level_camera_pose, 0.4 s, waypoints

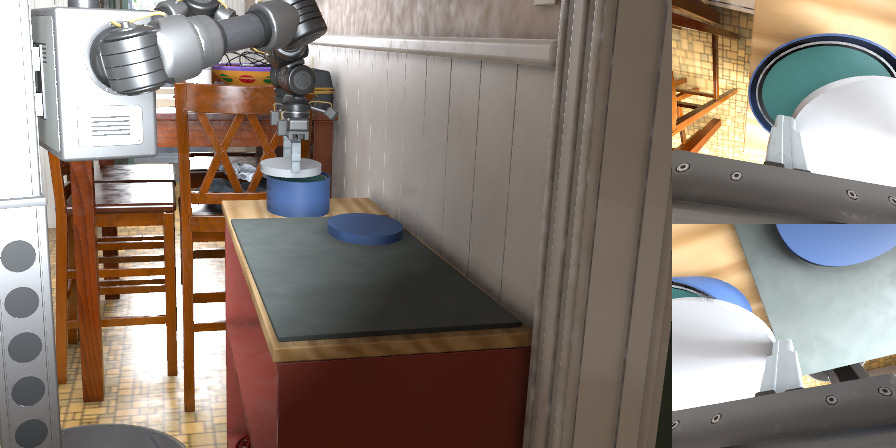R -90 312 1866, -1 100 -1, 16 -1 -99, 0. L -123 312 2088, 0 100 1, 17 1 -99, 0. Base. Camera 451, 1 23 97, 100 -2 0
R478578716499600499516499401000 L469578772500600501517501401000 B500500500

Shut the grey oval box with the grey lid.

R478578717499600501516501401000 L470578770500600500516500401000 B500500542
